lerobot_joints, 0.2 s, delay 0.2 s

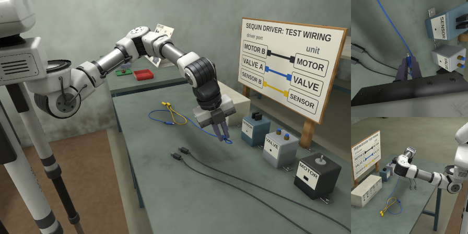R joints -25 109 90 115 92 78 12, 678 -262 86, 32 -8 -94, 92 -23 33, 11. Torso joints 588. Base. Camera 312 -751 484, 35 81 -48, 90 -42 -6
{"j1.pos": -25.2, "j2.pos": 108.6, "j3.pos": 89.8, "j4.pos": 114.8, "j5.pos": 91.8, "j6.pos": 77.7, "j7.pos": 12.4, "grip.pos": 10, "t1.pos": 588.5, "forward.pos": 0.0, "left.pos": 0.0, "turn_left.pos": 0.0}

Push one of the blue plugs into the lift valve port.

{"j1.pos": -12.4, "j2.pos": 109.5, "j3.pos": 93.3, "j4.pos": 105.2, "j5.pos": 91.9, "j6.pos": 79.3, "j7.pos": 52.3, "grip.pos": 0, "t1.pos": 588.5, "forward.pos": -0.1, "left.pos": 0.1, "turn_left.pos": 0.0}
